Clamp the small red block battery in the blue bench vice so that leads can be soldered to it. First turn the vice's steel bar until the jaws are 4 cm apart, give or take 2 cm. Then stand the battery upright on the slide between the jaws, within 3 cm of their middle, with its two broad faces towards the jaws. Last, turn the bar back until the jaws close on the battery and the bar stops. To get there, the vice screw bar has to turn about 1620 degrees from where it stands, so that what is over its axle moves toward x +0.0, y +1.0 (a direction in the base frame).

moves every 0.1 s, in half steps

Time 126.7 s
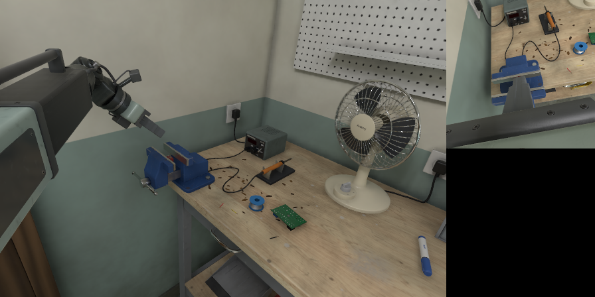C529 R460586430551571548569500427000e428538370

R486406458534500464500
R488414459532500467500
R490424464526498472500
R494440472519500479500
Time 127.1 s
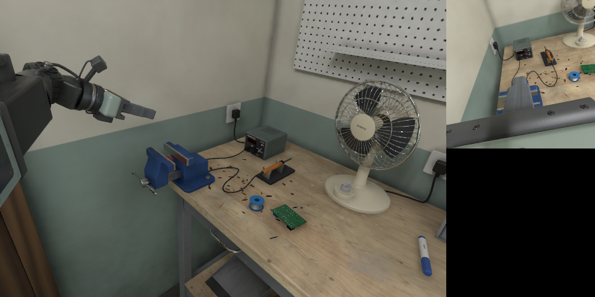C529 R457566420565541564570500428000e419538353

R495456481513500488500
R497476490507500494500
hold
hold
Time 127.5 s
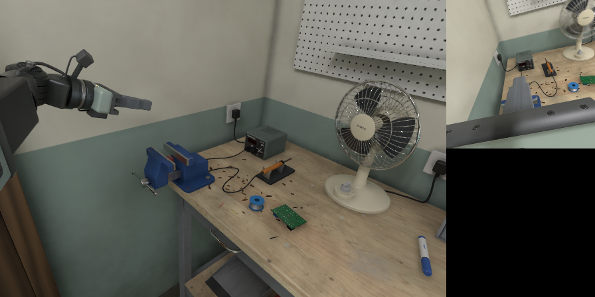C529 R456560418567533566570500429000e417537349

hold
hold
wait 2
R503502499
hold
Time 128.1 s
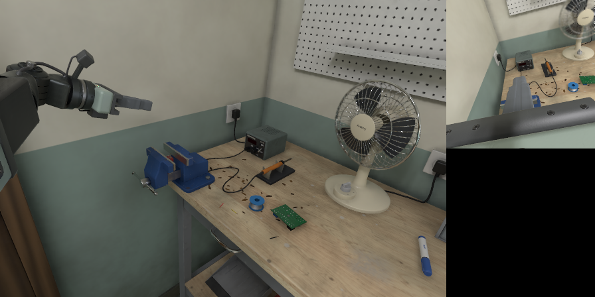C529 R456560418568533566570500428000e418537349

hold
hold
R500502500
R500508500e497510501
R500518500e497520501
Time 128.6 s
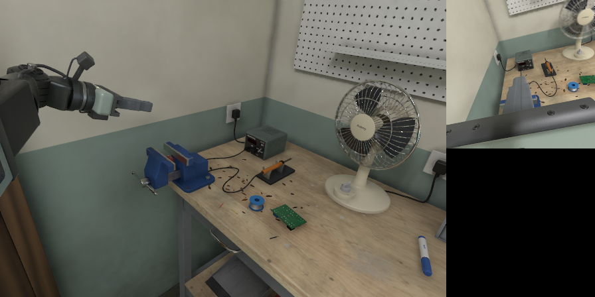C529 R456561418568533566570500428000e418538349

R500528500e499530502
R500538500e499538502
R500548500e499542502
R500556500e500544504
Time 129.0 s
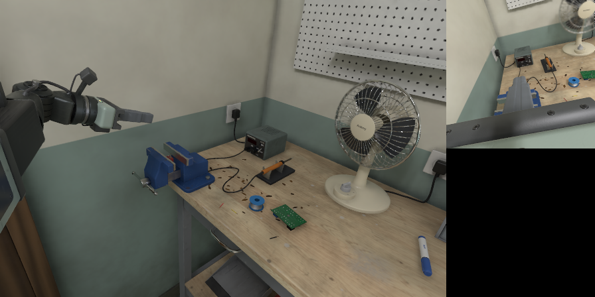C529 R456570418567534566570500428000e418546349

R500556500e500544504
R500552500e501544503
R500548500e499544502
R500546500e499544502
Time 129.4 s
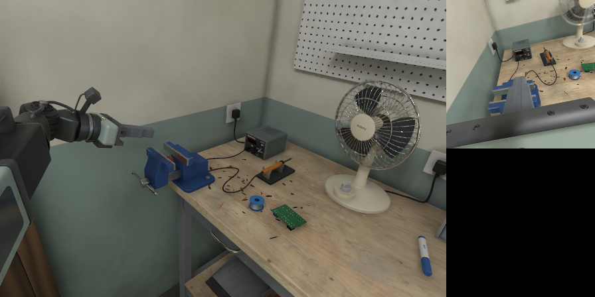C529 R456581418567535566570500428000e418556349

R500550500e499544502
R500550500e499544502
R500548500e499544502
R500548500e499544502
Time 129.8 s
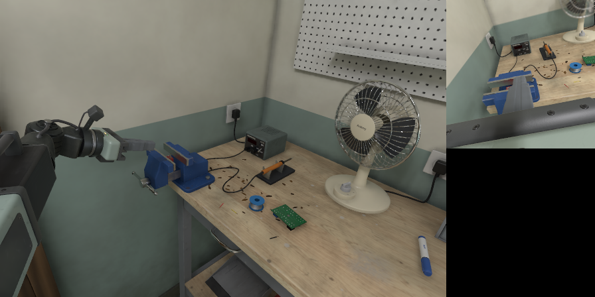C529 R456589418567535566570500428000e418566349

R500548500e499544502
R500546500e499544502
R500548500e499544502
R500550500e499544502
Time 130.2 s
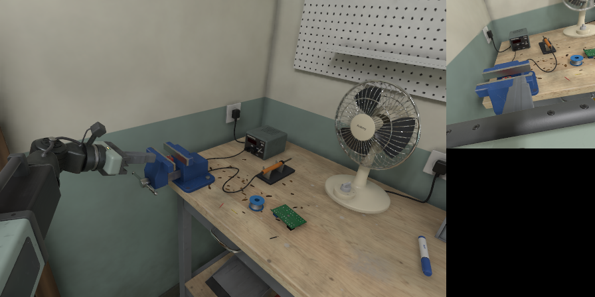C529 R456601418567534566570500428000e418576349

R500550500e501544503
R500548500e499544502
R500546500e499544502
R500548500e499544502
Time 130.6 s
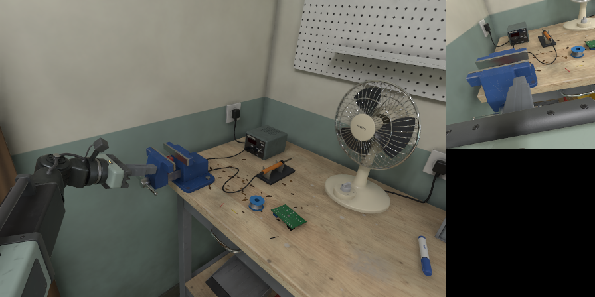C529 R456609418567534566570500428000e418586349

R500548500e499544502
R500540500e500544500
R500530500e498538499
R500520500e500522500
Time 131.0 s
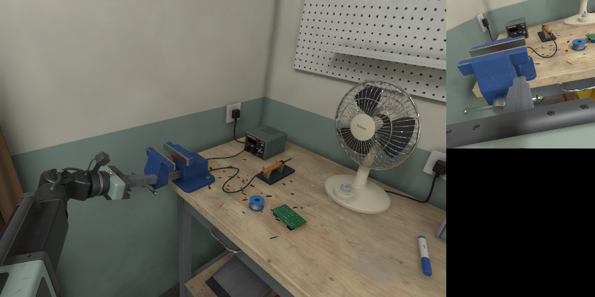C529 R456618418568533566570500428000e417596349

hold
hold
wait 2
R508520490493504506500
R515542482486506514500
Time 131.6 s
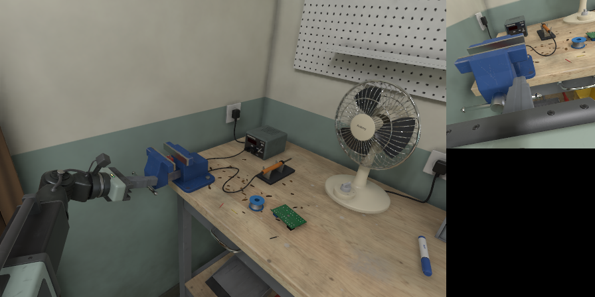C529 R457620417568536564569500428000e418597349

R511570487478504524500
R499594502468498533500
R473610530459484538500
R445600558459468538500
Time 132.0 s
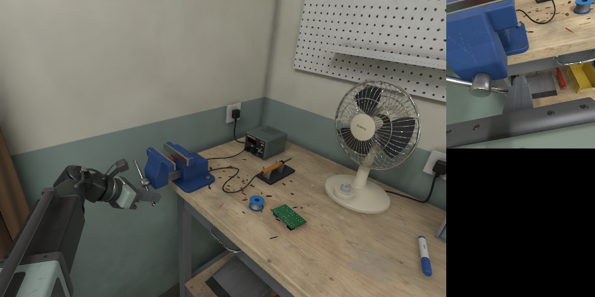C529 R456638418555562556571499430000e424597357

R422558583477456521500
R414504593499454502500
R421448591528466483500
R444400566549486474500
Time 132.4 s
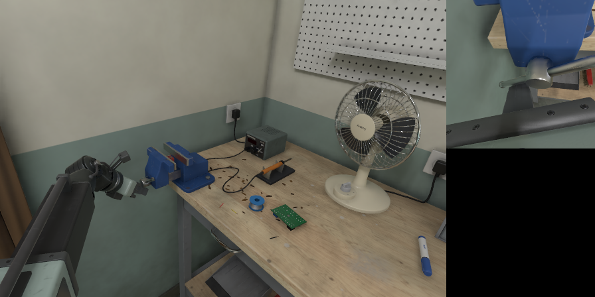C529 R441640436536565567588500453000e422597366

R480372524556504468500
R514362486556516466500
R551394447543528474500
R575428418526534482500
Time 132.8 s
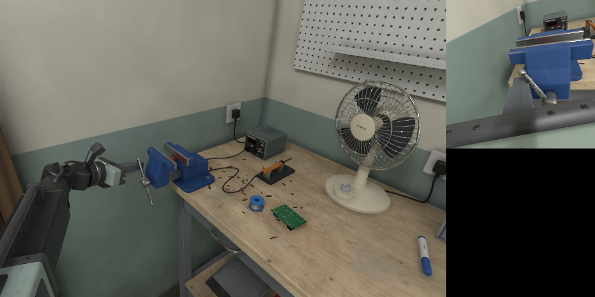C529 R443616434554528579583500444000e414597356

R585488409503534497500
R584540411484532513500
R564588435469524529500
R531624471458512541500
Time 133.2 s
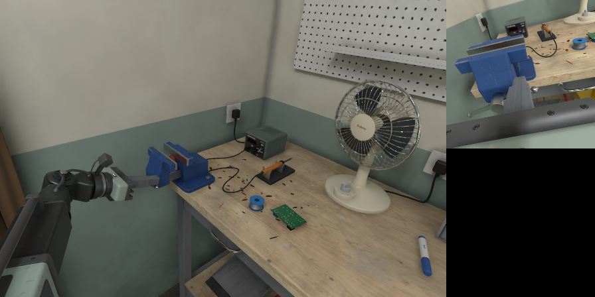C529 R457619418567533566570500428000e420597350

R491634512449492547500
R455620549453472544500
R425574580469458529500
R411522596492450510500
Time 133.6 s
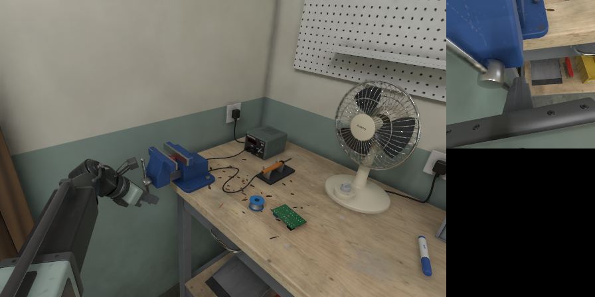C529 R452644426543571555579499439000e427597364

R414466593519460490500
R434414580542480476500
R468378539553498469500
R499360504558512467500
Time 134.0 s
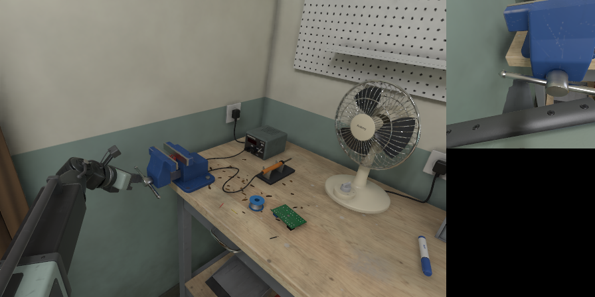C529 R440633440539554575589500453000e418597364

R538382459545524473500
R565414429532530478500
R583466410511534494500
R584524411491534507500
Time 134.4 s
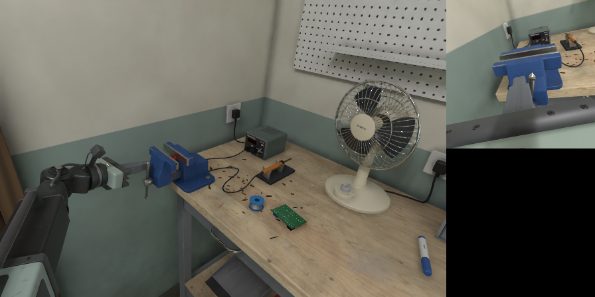C529 R449613430560524576579500438000e416597353

R572576425473528524500
R540616458461514538500
R502636501452498546500
R466628536451480547500
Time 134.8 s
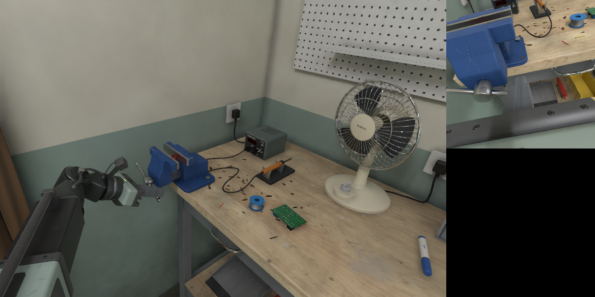C529 R460634418561555557569499427000e425597356

R433590572463460535500
R412542592481450516500
R413484590510458495500
R422430590538472479500
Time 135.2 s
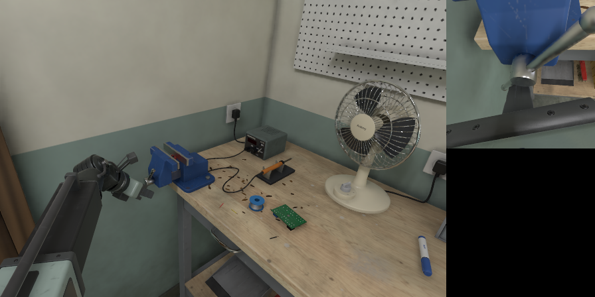C529 R446643435536569563587500450000e426597368

R455386553552492471500
R487364516557508469500
R526372472550520470500
R558400439535528475500
